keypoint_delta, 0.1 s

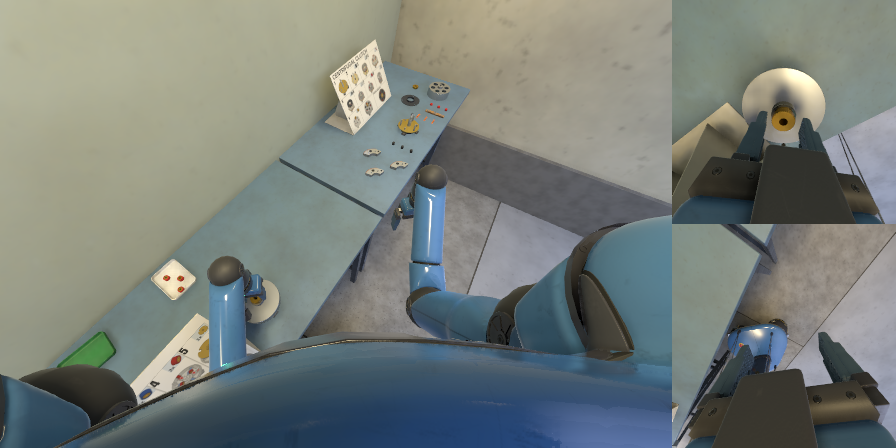R 246 715 424, 0 100 0, 99 0 17, 94. L -255 778 196, 1 100 0, 99 -1 17, 47. Base. Camera 895, 0 86 51, 100 0 0

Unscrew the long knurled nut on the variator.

R500500500 L500510499496501500505501501 B500500500
